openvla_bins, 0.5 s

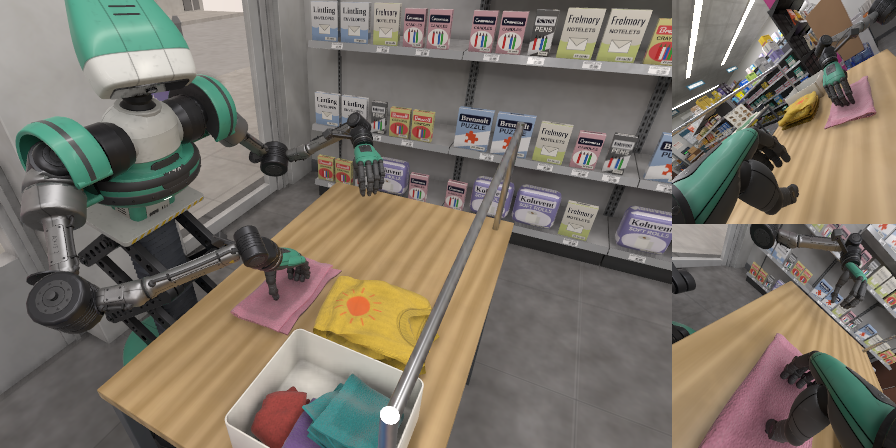R -124 147 961, 4 83 56, 44 -52 73, 59, tips 14 10 124, 21 84 126, 4 85 125, -13 85 122, -27 87 110. L 80 -96 1149, 6 99 16, -11 -15 98, 32, tips 15 -23 125, 21 -70 126, 4 -71 125, -12 -71 122, -28 -73 109. Base. Camera 666, -2 -84 -55

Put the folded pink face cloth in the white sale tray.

128 128 128 128 128 128 121 129 136 127 128 124 127 128 126 127 128 123 128 128 123 128 128 128 128 128 128 128 86 128 128 128 128 128 128 128 128 128 128 128 128 128 128 128 128 128 128
